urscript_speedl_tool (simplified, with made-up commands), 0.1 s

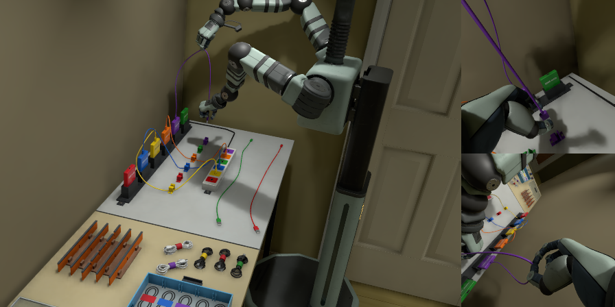R -66 534 1911, -30 94 16, -49 0 -87, 0, tips 16 34 91, 18 44 92, 5 38 53, -9 36 47. L -20 819 1893, 7 91 40, 98 1 -21, 14, tips 13 -21 104, 13 -58 105, 5 -36 62, -8 -34 55. Base. Camera 945, 4 46 89, 100 -10 0

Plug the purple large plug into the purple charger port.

right: speedl(in_tool([0.000, 0.000, 0.000, 0.00, 0.00, 0.00]), a=5)
right: rq_move(255)
right: set_thumb([0.000, 0.000, 0.000])
right: set_index([0.000, 0.000, 0.000])
right: set_middle([0.000, 0.000, 0.000])
right: set_ring([0.000, 0.000, 0.000])
left: speedl(in_tool([-0.014, 0.001, 0.009, 0.00, 0.00, 0.00]), a=5)
left: rq_move(226)
left: set_thumb([0.000, -0.024, 0.000])
left: set_index([0.000, 0.023, 0.000])
left: set_middle([0.000, 0.000, 0.000])
left: set_ring([0.000, 0.000, 0.000])
set_base([0.000, 0.000, 0.00])
